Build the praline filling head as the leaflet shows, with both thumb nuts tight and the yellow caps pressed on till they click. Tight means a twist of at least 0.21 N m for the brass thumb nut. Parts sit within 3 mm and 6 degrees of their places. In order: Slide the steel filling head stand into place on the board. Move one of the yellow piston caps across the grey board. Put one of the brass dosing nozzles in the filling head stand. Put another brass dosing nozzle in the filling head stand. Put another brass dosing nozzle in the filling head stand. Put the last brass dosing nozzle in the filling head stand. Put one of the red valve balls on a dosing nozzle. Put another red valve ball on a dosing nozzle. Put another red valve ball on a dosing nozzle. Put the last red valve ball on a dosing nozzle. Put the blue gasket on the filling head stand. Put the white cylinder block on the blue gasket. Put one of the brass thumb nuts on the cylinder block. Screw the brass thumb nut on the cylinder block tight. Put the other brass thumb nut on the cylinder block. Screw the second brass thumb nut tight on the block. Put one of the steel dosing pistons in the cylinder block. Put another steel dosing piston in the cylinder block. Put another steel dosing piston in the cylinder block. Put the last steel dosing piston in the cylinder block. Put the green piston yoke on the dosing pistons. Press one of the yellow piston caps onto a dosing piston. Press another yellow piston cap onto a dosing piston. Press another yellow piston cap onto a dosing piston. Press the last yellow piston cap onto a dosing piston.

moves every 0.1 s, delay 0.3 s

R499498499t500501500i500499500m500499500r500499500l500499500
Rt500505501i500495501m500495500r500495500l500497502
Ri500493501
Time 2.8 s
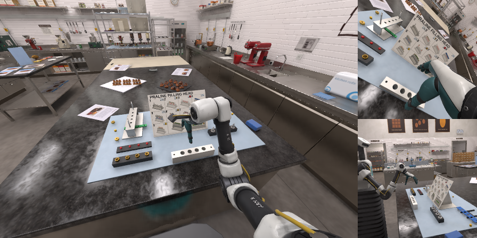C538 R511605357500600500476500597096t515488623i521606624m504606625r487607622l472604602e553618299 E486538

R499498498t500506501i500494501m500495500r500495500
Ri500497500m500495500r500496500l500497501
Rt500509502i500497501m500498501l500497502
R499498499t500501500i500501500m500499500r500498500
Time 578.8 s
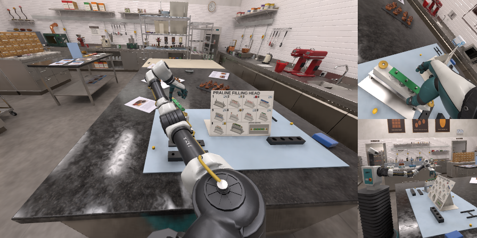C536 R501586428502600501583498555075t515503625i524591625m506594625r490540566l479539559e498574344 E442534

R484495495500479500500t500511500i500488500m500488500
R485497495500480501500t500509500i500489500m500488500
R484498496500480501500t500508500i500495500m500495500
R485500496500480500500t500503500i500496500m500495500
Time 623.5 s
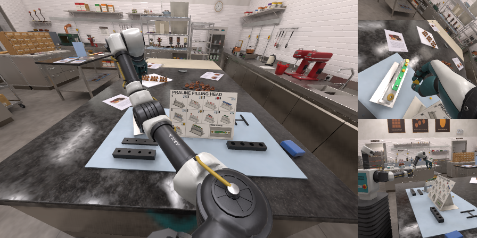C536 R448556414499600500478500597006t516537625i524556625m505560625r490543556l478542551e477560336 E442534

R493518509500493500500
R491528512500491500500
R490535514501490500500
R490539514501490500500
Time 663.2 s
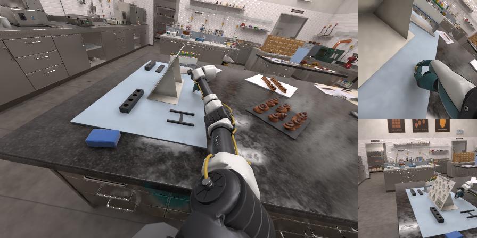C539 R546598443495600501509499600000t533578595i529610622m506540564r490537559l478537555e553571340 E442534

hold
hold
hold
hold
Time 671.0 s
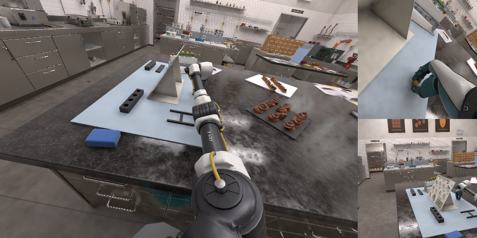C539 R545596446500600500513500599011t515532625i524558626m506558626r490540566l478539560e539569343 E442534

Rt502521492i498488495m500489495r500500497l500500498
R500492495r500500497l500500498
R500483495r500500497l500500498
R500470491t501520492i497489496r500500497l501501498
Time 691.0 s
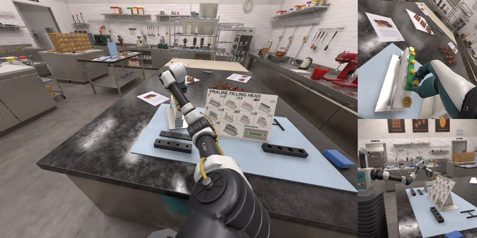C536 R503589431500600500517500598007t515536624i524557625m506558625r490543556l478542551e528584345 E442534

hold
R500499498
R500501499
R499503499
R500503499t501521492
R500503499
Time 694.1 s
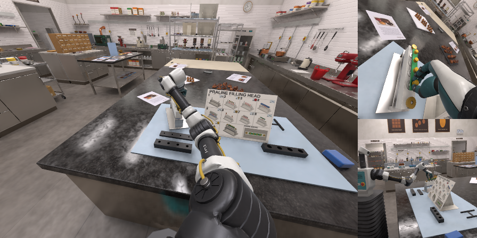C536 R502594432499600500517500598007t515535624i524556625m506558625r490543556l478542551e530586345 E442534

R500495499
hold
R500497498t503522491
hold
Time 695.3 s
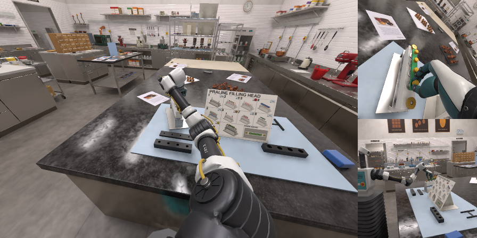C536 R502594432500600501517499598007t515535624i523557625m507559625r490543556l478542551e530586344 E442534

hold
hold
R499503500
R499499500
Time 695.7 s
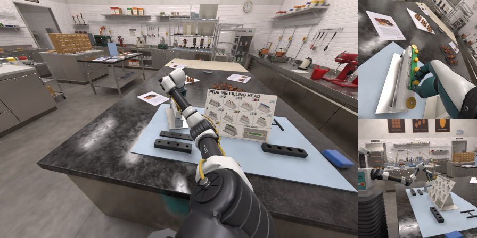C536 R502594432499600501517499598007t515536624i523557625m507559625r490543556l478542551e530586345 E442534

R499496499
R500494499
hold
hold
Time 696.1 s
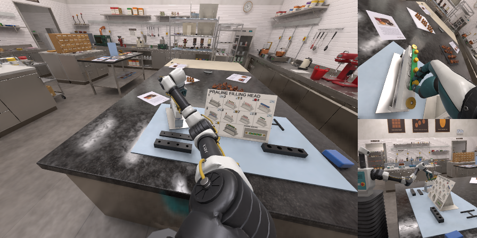C536 R502594432499600500517500598007t515535624i523557625m507559625r490543556l478542551e529586344 E442534

hold
R500497498
hold
hold
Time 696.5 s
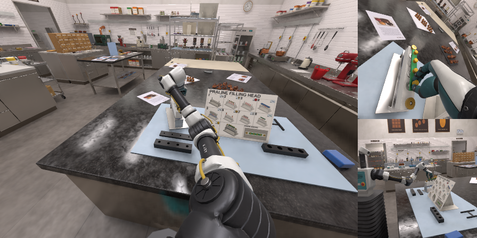C536 R502593432500600500517500598007t515535624i523557625m507559625r490543556l478542551e529585344 E442534

R500494498
R500491498
R500489498
R500490498
R501492498
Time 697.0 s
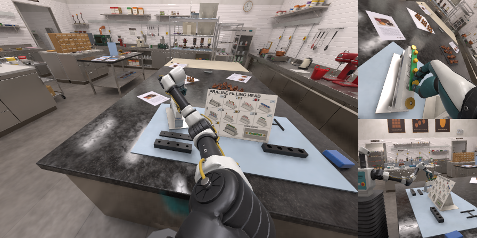C536 R502592432500600500517500598007t515536624i523557625m507559625r490543556l478542551e528585344 E442534

hold
hold
hold
R501500498
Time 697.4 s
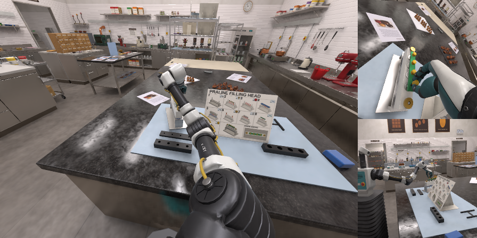C536 R502589431500600500517500598007t515536624i523557625m507559625r490543556l478542551e527584345 E442534

R501501498
R501503499
R500504499
R500504498
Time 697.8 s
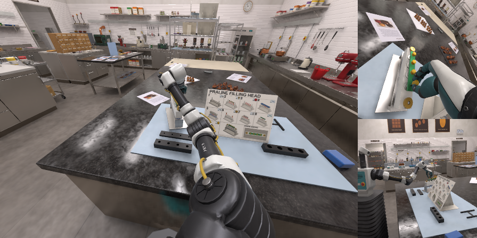C536 R502589431500600500517500598007t515536624i523557625m507559625r490543556l478542551e527584345 E442534

R500503498
hold
hold
hold
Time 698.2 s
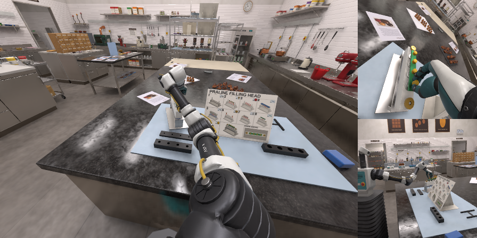C536 R502592432500600500517500598007t515536624i523557625m507559625r490543556l478542551e529585344 E442534

R500500498
R500502498
R501504498
R501505499
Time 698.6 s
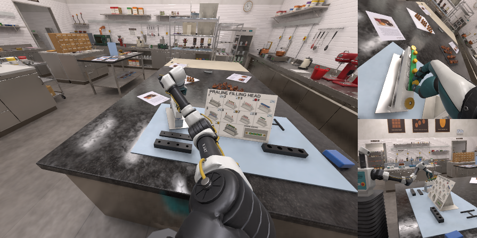C536 R502592432500600500517500598007t515535624i523557625m507559625r490543556l478542551e529585344 E442534

R500504499
R500503499
R500504499
R500505499
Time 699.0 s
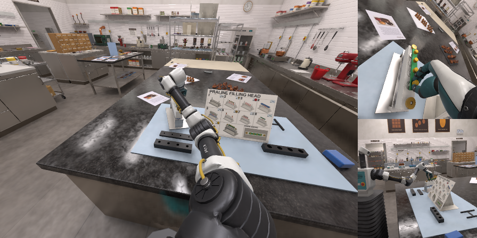C536 R503594432500600500517500598007t515535624i523557625m507559625r490543556l478542551e530586344 E442534

hold
hold
R500502500
R500499500
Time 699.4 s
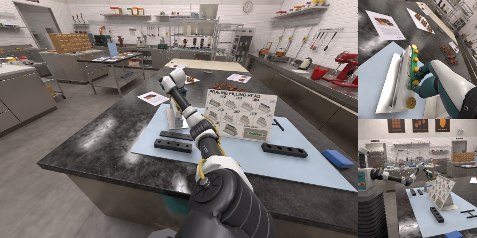C536 R503594432499600501517499598007t515536624i523557625m507559625r490543556l478542551e531586345 E442534

R500498499
R500496499
hold
hold
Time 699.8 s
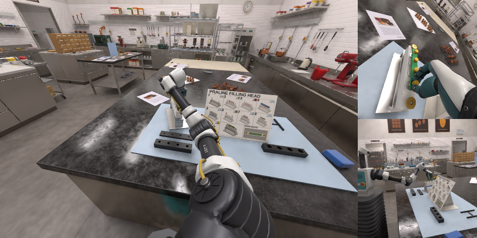C536 R503594432500600500517500598007t515535624i523557625m507559625r490543556l478542551e530586344 E442534

Rm499486493
hold
hold
R500499498
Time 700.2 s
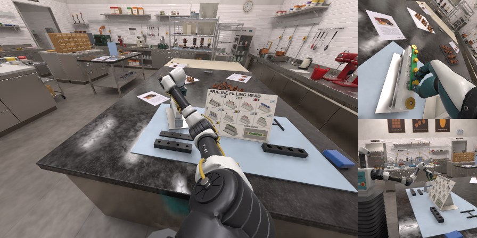C536 R502593432500600500517500598007t515535624i523557625m507559625r490543556l478542551e530586344 E442534

Rt502518494i499492497m498490495
Rt501506498i500497499m499496498
Rt500499500i500501500m500501500
Rt500497500i500503500m501504500
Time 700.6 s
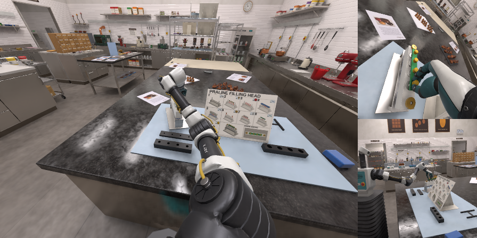C536 R502594432500600500517500598008t515535624i523557625m507559625r490543556l478542551e530586344 E442534

Rt500496500i500505500m501506500
Rt500495500i500508500m500506500r500498504l500498504
Ri500506500r500499503l500499503
Rt500498500i500503500m499501500r500498506l501498506
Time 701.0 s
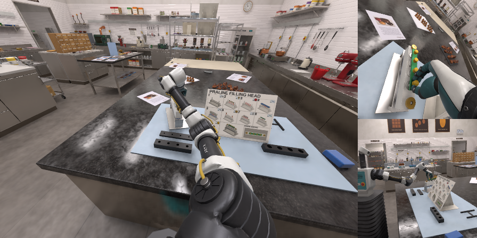C536 R502594432500600500517500598013t515532624i524559625m507561625r490543556l478542551e530586344 E442534

Rr500500504l501500503
Rr500500504l500500503
Rr500500502l500500502
R500496498r500500502
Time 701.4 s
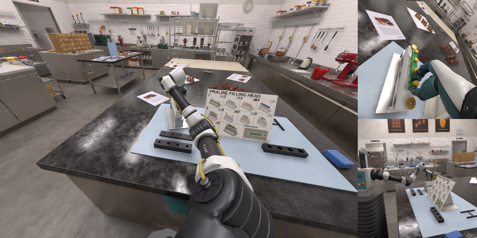C536 R502594432500600500517500598023t515528624i524566625m507566625r490541561l478540556e530586344 E442534

R501495498r500500502
R501494498l501500501
R501494498r500499501
R500495498
Rl500499501
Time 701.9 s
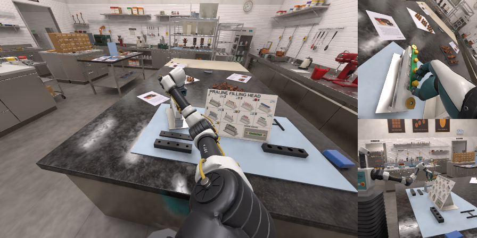C536 R502593431500600500517500598023t515528624i524566625m506566625r490541565l478540558e529585344 E442534

hold
hold
Rt500505500i500496500m500495500
R500498499
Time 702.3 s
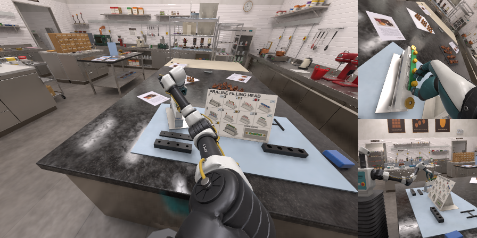C536 R502592431500600500517500598023t515528624i524566625m506566625r490540566l478539560e529585344 E442534

Rt500505500i500495500m500495500
Rt500504500i500495500m500495500
Rt500499500i500495500m500495500
Ri500495500m500501500
Ri500495500m500501500
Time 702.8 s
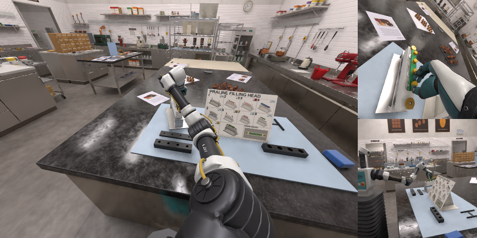C536 R502592432500600500517500598013t515532625i524560625m506560625r490540566l478539560e528585344 E442534

Ri500495500
Rt500505499i499498499m500498499
Rt501512497i499496498m500494498r500500498l501501498
Rt501514496m499494497r500500497
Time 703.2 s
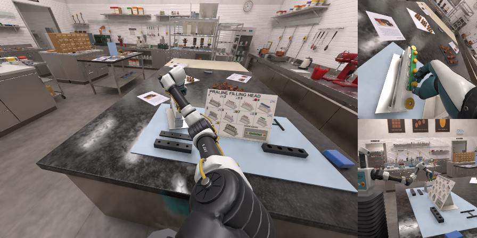C536 R502592432500600500517500598012t515530625i524555626m506560626r490540566l478539560e528585344 E442534

Rt502514495i499494497m499494497l501501497
Rt502516495i498492497m499492497r500500497
Rt501516495m500492497r500500497l500500498
Rt500510497i499496499m500494498r500500497l500500498
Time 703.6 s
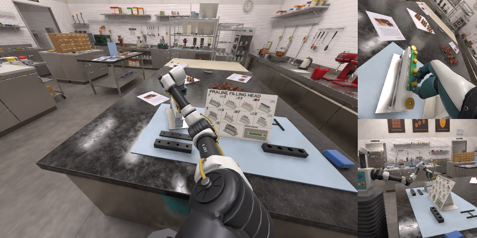C536 R502592432500600500517500598007t515534624i524554625m506558625r490540563l479540557e528585344 E442534

Rt499503499i499500500m500497499r500500497l500500498
R501500499i500502500m500496498r500501499l500501499
Rt499501500
Rm500497498r500501502l500500501
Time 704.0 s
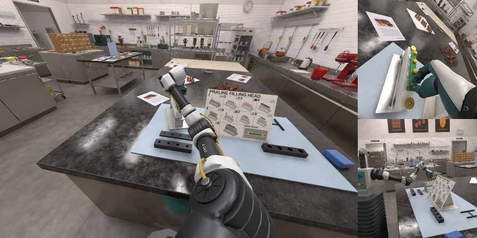C536 R502591432500600501517500598002t516537623i523551624m506558625r490540560l479540555e528585345 E442534

hold
R501501498t498502499l501499501
R501503498r500500501
R501504499
R501506499
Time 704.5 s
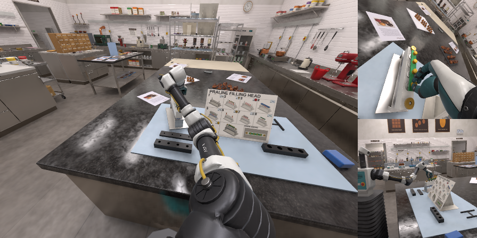C536 R502592432500600500517500598004t516536624i523552624m506557625r490541561l478540555e528585345 E442534

R501507499
R501509499
hold
hold
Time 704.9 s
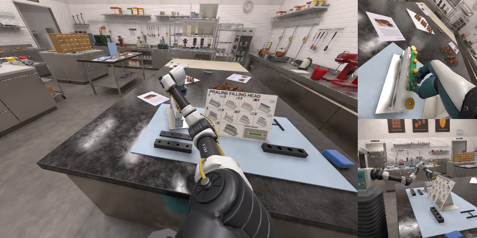C536 R503592432499600501517499598004t516536623i523552624m506558624r490541562l479540556e529585345 E442534

R501503499t500502500m500498500
R500499499t500501500m500499500
R500499499t500499500i500501500m500501500
Rt500497500i500503500m500504500
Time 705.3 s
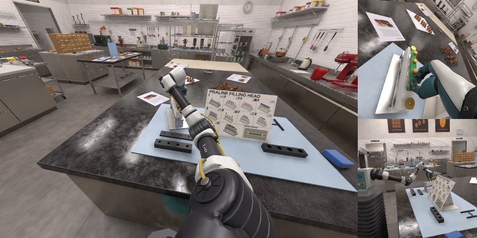C536 R503592433499600501517499599004t516536623i523552624m506558624r490541562l479540556e529585345 E442534

R501500498t500496500i500505500m500505500
R501501498
R500502498
R500502498t499499500
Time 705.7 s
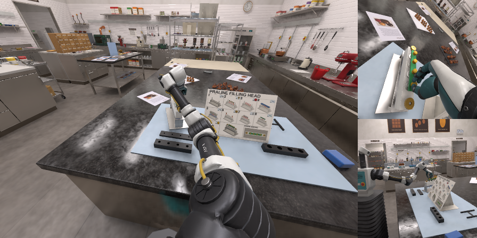C536 R502592432500600500517500598007t517534623i523554624m506560624r490541562l479540556e528585345 E442534

hold
hold
hold
Rt499498501i501500502m500497501r500499504l500499504
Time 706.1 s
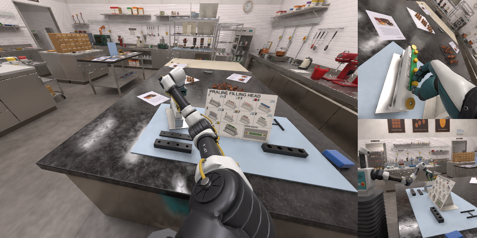C536 R502593432500600500517500598014t516531623i523558624m506562624r490541562l479540556e529586344 E442534

hold
Ri500497501m500496501
Ri500494500m500495500
Ri500493500m500495500
Rt500504500i499497499m500498499
Rt501512497i498496497m500496497r500500498l500501498
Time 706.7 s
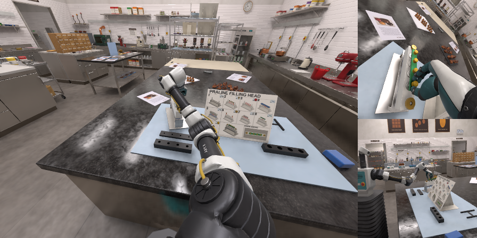C536 R502593432500600500517500598015t515529624i524557626m506559625r490540566l479539559e529586344 E442534

Rt502519494i498493495m500493495r500500497l501500497
Rt501514496i499495496m500495497r500500497l501501497
Rr500500497l501501497
Rt501511497r500500497
